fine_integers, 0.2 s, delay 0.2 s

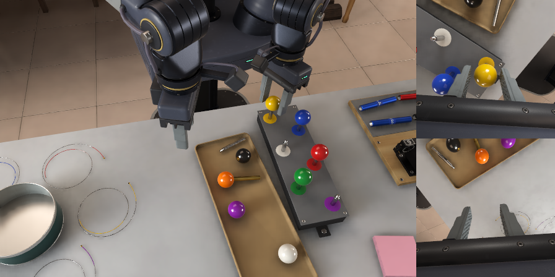R 499 -249 180, 0 0 -100, 87 -50 0, 45. L 428 -18 89, 8 -9 -99, -95 -30 -4, 45. Camera 870 -350 664, -56 22 -80, 37 93 0
49934,-24887,17982,-27178,-15700,-42,4462,42774,-1758,8858,25055,-18388,1783,4549

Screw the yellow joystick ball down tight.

49946,-24894,17975,-27177,-15702,-45,4462,42765,-1691,8772,28498,-13256,-52,4549
